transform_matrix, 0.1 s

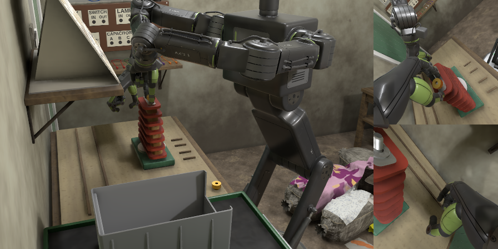R 475 -218 119, 0 -1 -100, 100 0 0, 23, tips 17 20 106, 17 73 107, 6 44 74, -10 40 66, -22 39 59. L 476 -41 219, -1 1 -100, 42 91 0, 32, tips 15 -24 124, 24 -71 125, 6 -70 125, -10 -41 60, -22 -40 54. Base. Camera 1093 955 630, -55 -73 -40, -80 61 -1
right matrix: -0.002 1.000 0.003 0.475 1.000 0.002 -0.008 -0.218 -0.008 0.003 -1.000 0.119; gripper: 0.023; thumb: 0.017 0.020 0.106; index: 0.017 0.073 0.107; middle: 0.006 0.044 0.074; ring: -0.010 0.040 0.066; little: -0.022 0.039 0.059
left matrix: -0.907 0.420 -0.006 0.476 0.420 0.907 0.008 -0.041 0.008 0.005 -1.000 0.219; gripper: 0.032; thumb: 0.015 -0.024 0.124; index: 0.024 -0.071 0.125; middle: 0.006 -0.070 0.125; ring: -0.010 -0.041 0.060; little: -0.022 -0.040 0.054
base: 0.000 0.000 0.000

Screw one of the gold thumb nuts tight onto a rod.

right matrix: -0.001 1.000 0.003 0.475 1.000 0.001 -0.008 -0.218 -0.008 0.003 -1.000 0.119; thumb: 0.016 0.020 0.106; little: -0.021 0.039 0.059
left matrix: -1.000 -0.007 0.000 0.474 -0.007 1.000 0.004 -0.042 0.000 0.004 -1.000 0.221; thumb: 0.015 -0.023 0.124; index: 0.024 -0.069 0.125; middle: 0.006 -0.070 0.126; ring: -0.010 -0.042 0.064; little: -0.021 -0.039 0.058
